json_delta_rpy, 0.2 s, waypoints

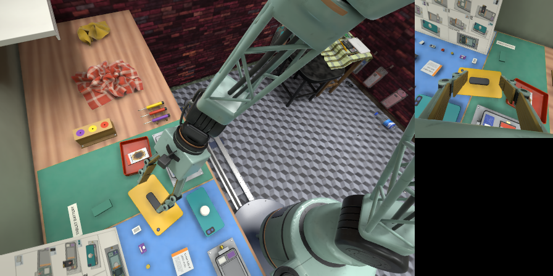R 394 473 98, -12 57 -81, 97 22 1, 100. Camera 221 424 750, 38 -27 -89, -44 -89 8

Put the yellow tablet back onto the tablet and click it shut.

{"arm": {"position": {"x": -14.8, "y": 11.2, "z": -20.0}, "rotation": {"roll": 0.8, "pitch": 0.7, "yaw": 1.5}}}
